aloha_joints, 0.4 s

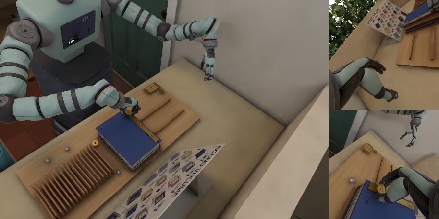R joints 73 63 -55 107 106 -67 11, 525 -126 98, 0 0 -100, 45 89 0, 21, tips 12 22 104, 20 56 105, 5 55 105. L joints 70 32 0 70 89 -117 13, 667 228 168, 0 0 -100, -73 68 0, 60, tips 13 -3 104, 18 -76 105, 4 -76 105. Torso joints 180. Base. Camera 913 -549 858, -30 55 -78, 81 58 10
[1.218, 0.553, 0.008, 1.215, 1.551, -2.034, 0.227, 0.74, 0.013, -0.003, 0.104, 0.018, -0.076, 0.105, 0.004, -0.076, 0.105, 1.270, 1.102, -0.963, 1.861, 1.851, -1.168, 0.199, 0.26, 0.012, 0.022, 0.104, 0.020, 0.056, 0.105, 0.005, 0.055, 0.105, 0.180, 0.000, 0.000, 0.000]

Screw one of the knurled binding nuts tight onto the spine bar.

[1.218, 0.552, 0.008, 1.214, 1.550, -2.033, 0.227, 0.74, 0.013, -0.004, 0.104, 0.018, -0.076, 0.105, 0.004, -0.076, 0.105, 1.290, 1.130, -1.005, 1.954, 1.634, -1.147, 0.583, 0.23, 0.013, 0.025, 0.103, 0.019, 0.055, 0.105, 0.005, 0.051, 0.104, 0.180, 0.000, 0.000, 0.000]
